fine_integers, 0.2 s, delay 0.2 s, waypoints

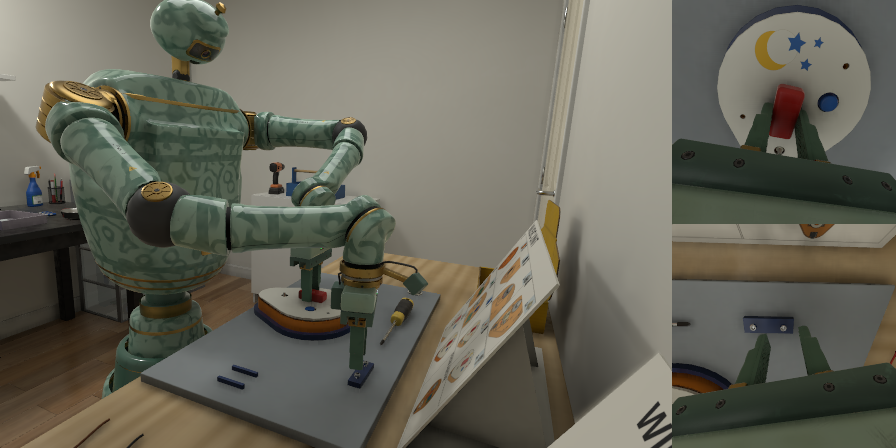R 599 -162 827, 1 0 -100, 26 -97 1, 35. L 415 22 832, 0 0 -100, 2 -100 0, 27. Base. Camera 795 -705 1150, -40 90 -19, 91 42 4
59893,-16158,82708,31099,4084,75,3521,41502,2182,83185,31406,312,-15,2717,0,0,0

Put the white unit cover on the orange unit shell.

59862,-16133,82743,31098,4085,76,3521,41522,2099,82801,31349,322,-11,0,-28,-15,4
